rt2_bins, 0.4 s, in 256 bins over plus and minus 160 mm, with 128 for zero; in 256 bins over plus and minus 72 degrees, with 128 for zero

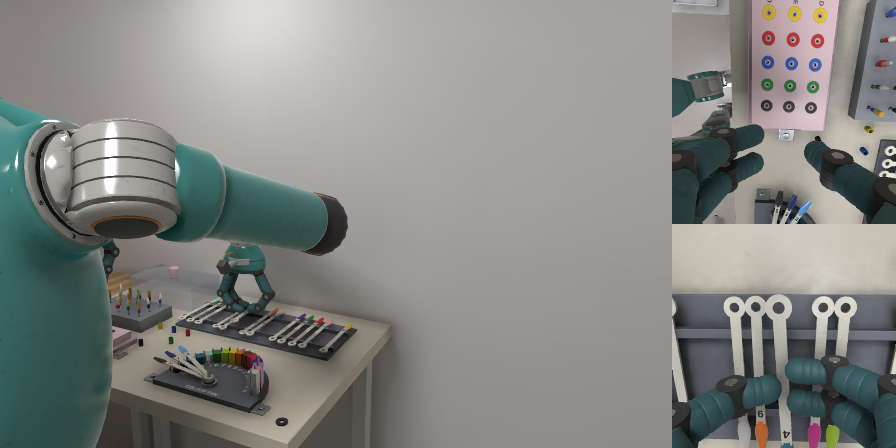R 511 -142 37, -2 -3 -100, 11 99 -3, 2, tips 0 -10 130, 12 9 131, -12 9 130. L 331 79 143, 0 1 -100, 99 -16 0, 29, tips 0 24 146, 12 -22 147, -12 -22 147. Base. Camera -436 -586 474, 94 25 -23, 26 -96 1

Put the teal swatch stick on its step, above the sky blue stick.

0 63 126 151 129 129 167 255 128 128 128 128 128 128 128 128 128 128 128 128 128 128 128 196 128 128 128 128 128 128 128 128 128 128 128 128
